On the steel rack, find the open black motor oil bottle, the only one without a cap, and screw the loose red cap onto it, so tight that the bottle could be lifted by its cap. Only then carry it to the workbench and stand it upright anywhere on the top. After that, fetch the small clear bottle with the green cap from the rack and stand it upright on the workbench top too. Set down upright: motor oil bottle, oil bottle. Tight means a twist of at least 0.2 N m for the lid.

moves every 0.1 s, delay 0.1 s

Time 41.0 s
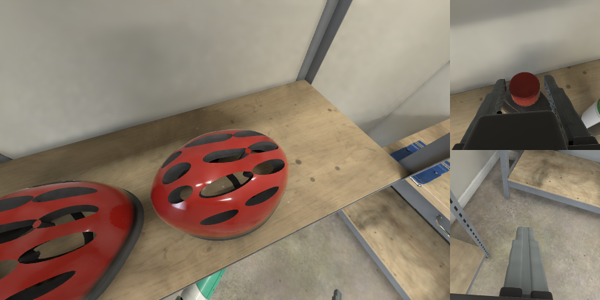C557 R605705224561564546560500420000e527631165 L490676310483557580598500521043e467627211

L500500500500500500490
L500500500500500500490
L500500500500501500490
L500501500500509500500
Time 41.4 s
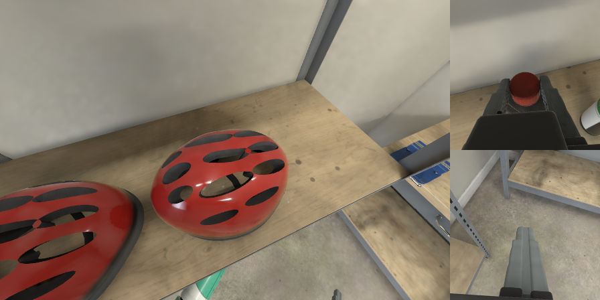C557 R605705224561564546560500420000e527631165 L490676310483557580598499521038e467627211

L501501500499519501500
L501502500499529501500
L502502499499535501500
L502502498500537501500
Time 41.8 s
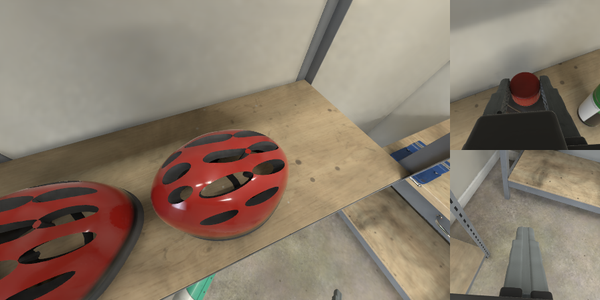C557 R605705224561564546560500420000e527631165 L490676310498558582600499502038e462629207

L501502498500536501500
L501502498500536501500
L501502498500537501500
L501502498501537501500
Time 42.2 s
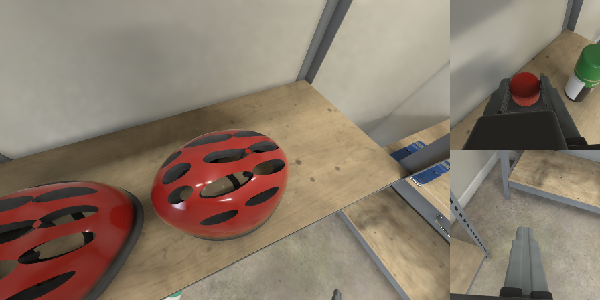C557 R605705224561564546560500420000e527631165 L491676310533558574592499460038e454631206

L501502498501534501500
L501501499501525501500
L500501499501514501500
hold
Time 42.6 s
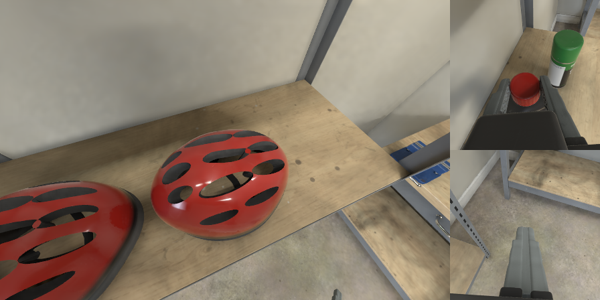C557 R605705224561564546560500420000e527631165 L492676309559557558571499429038e450627216

hold
hold
L499501500500501501515
hold
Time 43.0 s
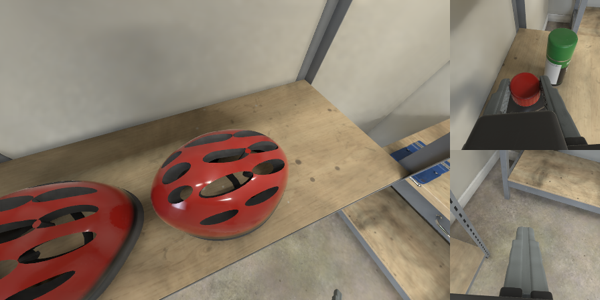C557 R605705224561564546560500420000e527631165 L492676309563557553565499424038e449627218

hold
hold
L501500500500498500500
L500501501500487500500
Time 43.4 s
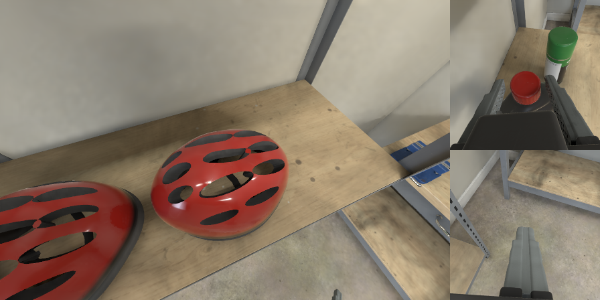C557 R605705224561564546560500420000e527631165 L492676309563557552564500423053e449626218

L499501501500475500500
L498500501500466500500
L498499501500464500500
L498498502501464500500
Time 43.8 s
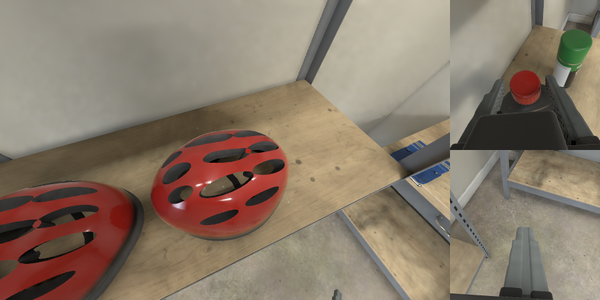C557 R605705223562564546560500420000e527631165 L491677309549558565580500440053e452630210

L498498502501464500500
L498499501501464500500
L497499501501463500500
L496498501501463500500
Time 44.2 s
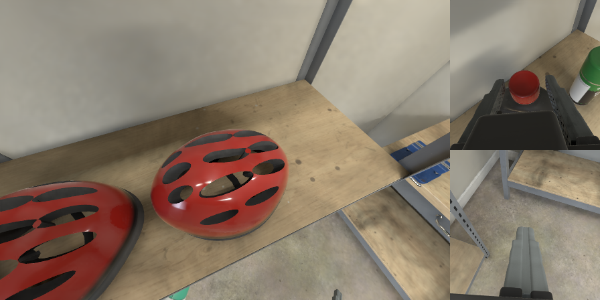C557 R605705223562564546560500420000e527631165 L491676310517559579598500479053e457631205

L496497501501466500500
L497497501501477500500
hold
hold
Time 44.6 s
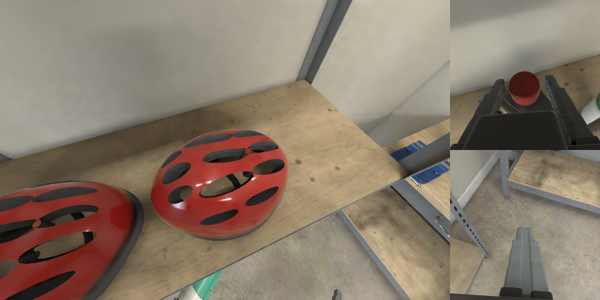C557 R605705224562564546560500420000e527631165 L490676310485558580598500518053e467627211

hold
hold
L500500500500500500460
L500500500500500500460
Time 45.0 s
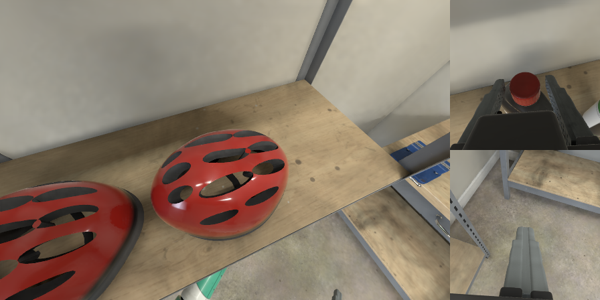C557 R605705224561564546560500420000e527631165 L490676310483557580598500521053e468627211

L500500500500500500460
L500500500500500500460
L500500500500500500490
L500500500500500500490
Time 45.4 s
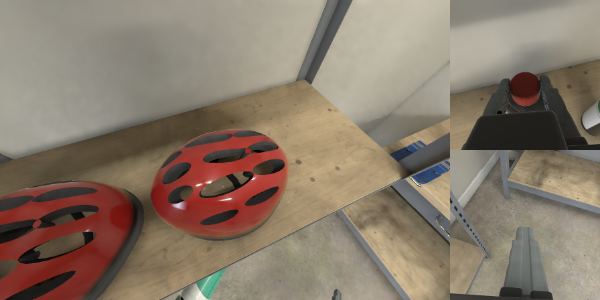C557 R605705224561564546560500420000e527631165 L490676310483557580598500521039e468627211

L500500500500503500490
L500501500500511500500
L501502500500521499500
L502502499499530500500
L502502499499535500500
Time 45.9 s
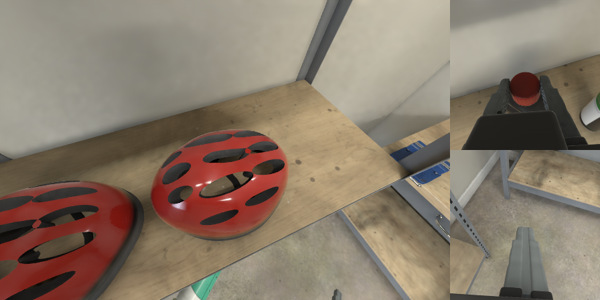C557 R605705224561564546560500420000e527631165 L490676310492558581599500510039e464629209

L502502499499537500500
L501502498500536500500
L501502498500537500500
L501503498500538500500
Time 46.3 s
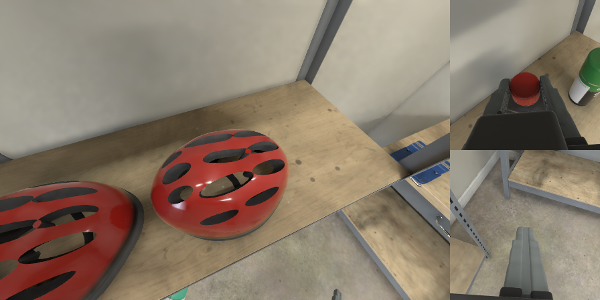C557 R605706224561564546560500420000e527631165 L491676310522558579596500473039e455631205

L502502498500537500500
L502502498500533500500
L501502499500523500500
L500501499
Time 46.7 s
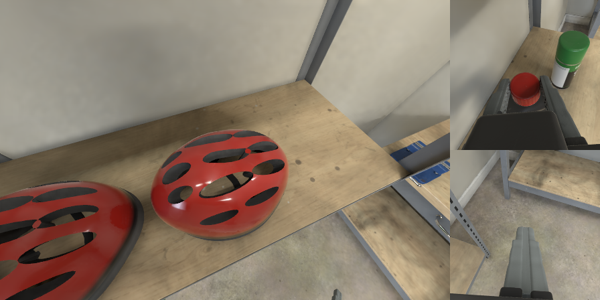C557 R605705224561564546560500420000e527631165 L491676309554557562575500434039e450629213

L500501499500504500500
hold
L500501500
L500501500500500500515
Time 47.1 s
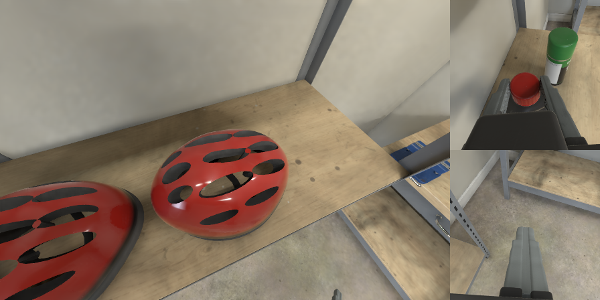C557 R605705224561564546560500420000e527631165 L492676309563557553565500424039e449627217

L500501500500500500514
hold
hold
L500500500
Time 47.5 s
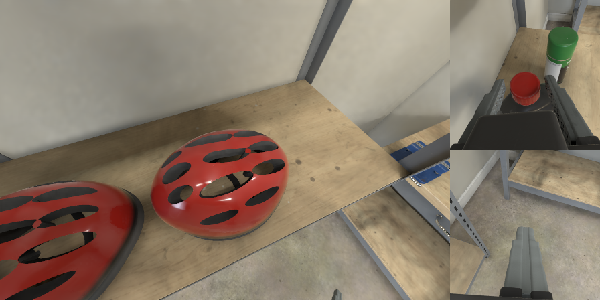C557 R605705224561564546560500420000e527631165 L492676309563557553565500424053e449627218

L499501500500491500500
L499501501499479500500
L499501501499469500500
L498500501500465500500
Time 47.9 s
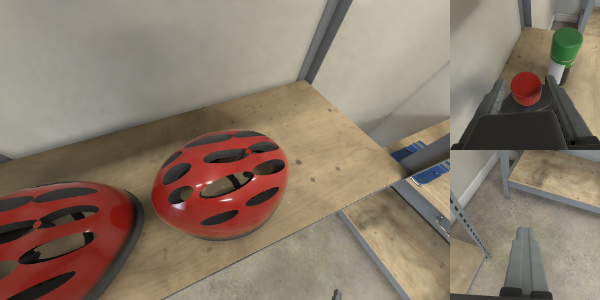C557 R605705224561564546560500420000e527631165 L491676309557558558572500430053e450628214

L497499501501465500500
L498499501501465500500
L498499501501465500500
L498498502501464500500
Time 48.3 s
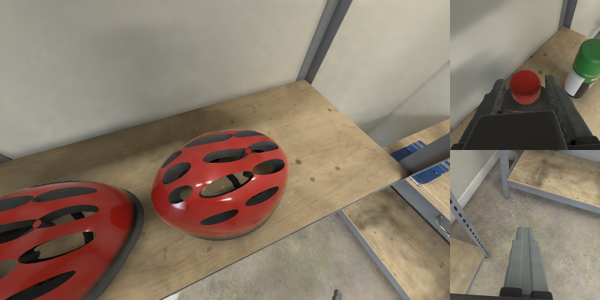C557 R605705223562564546560500420000e527631165 L491677309528558576594500465053e455631205

L496498502501464500500
L496498501501464500500
L496498501501472500500
L498498500
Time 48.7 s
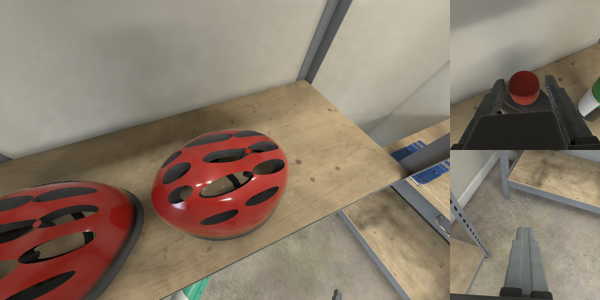C557 R605705224562564546560500420000e527631165 L490677310495558581600500507053e463629208

L498499500500494500500
hold
hold
L500500500500500500460
